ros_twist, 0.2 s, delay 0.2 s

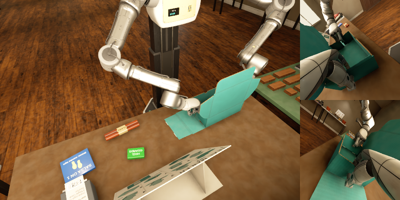R 542 -112 832, 6 26 -96, 10 96 27, 0, tips 18 42 122, 20 57 124, 6 49 67, -11 47 59. L 540 135 850, 0 4 -100, -11 99 4, 9, tips 17 -36 122, 18 -69 122, 6 -53 72, -11 -47 61. Base. Camera 1080 -537 1595, -68 21 -70, 36 93 -8

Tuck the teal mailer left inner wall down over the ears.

right_twist: {linear: {x: 0.000, y: 0.000, z: 0.000}, angular: {x: 0.00, y: 0.00, z: 0.00}}
right_gripper: {position: 0.000}
right_thumb: {thumb_x: 0.000, thumb_y: 0.000, thumb_z: 0.000}
right_index: {index_x: 0.000, index_y: 0.000, index_z: 0.000}
right_middle: {middle_x: 0.000, middle_y: 0.000, middle_z: 0.000}
right_ring: {ring_x: 0.000, ring_y: 0.000, ring_z: 0.000}
left_twist: {linear: {x: 0.000, y: -0.007, z: 0.013}, angular: {x: -0.50, y: -0.06, z: 0.00}}
left_gripper: {position: 0.000}
left_thumb: {thumb_x: 0.000, thumb_y: 0.000, thumb_z: 0.000}
left_index: {index_x: 0.000, index_y: 0.000, index_z: 0.000}
left_middle: {middle_x: 0.000, middle_y: -0.004, middle_z: 0.007}
left_ring: {ring_x: 0.000, ring_y: 0.000, ring_z: 0.000}
cmd_vel: {linear: {x: 0.000, y: 0.000}, angular: {z: 0.00}}
